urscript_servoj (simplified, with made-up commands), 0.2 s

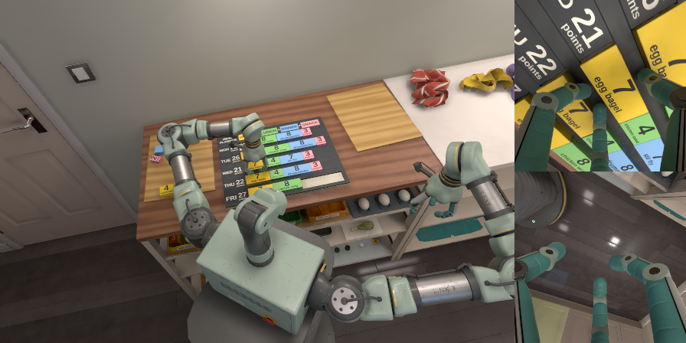R joints 115 62 -91 105 -124 137 -130, 428 -357 165, 0 0 -100, 56 -83 0, 48, tips 0 -54 147, 18 11 147, -19 10 147. L joints 96 54 -90 118 -122 117 63, 423 266 34, -3 2 -100, 78 62 -1, 49, tips 0 58 149, 18 -11 147, -15 -10 148. Torso joints 261. Base. Camera -220 -212 1041, 50 36 -79, 48 -87 -10
right: servoj([2.0153, 1.0760, -1.5881, 1.8272, -2.1645, 2.3863, -2.2750])
right: rq_move(169)
right: set_thumb([0.000, -0.054, 0.147])
right: set_index([0.018, 0.011, 0.147])
right: set_middle([-0.019, 0.010, 0.147])
left: servoj([1.6838, 0.9506, -1.5661, 2.0533, -2.1342, 2.0352, 1.0997])
left: rq_move(168)
left: set_thumb([0.000, 0.058, 0.149])
left: set_index([0.018, -0.011, 0.147])
left: set_middle([-0.015, -0.010, 0.148])
set_torso([0.261])
set_base([0.000, 0.000, 0.0000])

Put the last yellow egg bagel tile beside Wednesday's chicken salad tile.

right: servoj([2.0160, 1.0764, -1.5877, 1.8284, -2.1644, 2.3869, -2.2745])
right: rq_move(168)
right: set_middle([-0.018, 0.010, 0.147])
left: servoj([1.6820, 0.9521, -1.5667, 2.0463, -2.1344, 2.0319, 1.0934])
left: rq_move(164)
left: set_thumb([0.000, 0.061, 0.147])
left: set_index([0.017, -0.011, 0.147])
left: set_middle([-0.016, -0.010, 0.147])
set_base([0.000, 0.000, -0.0001])
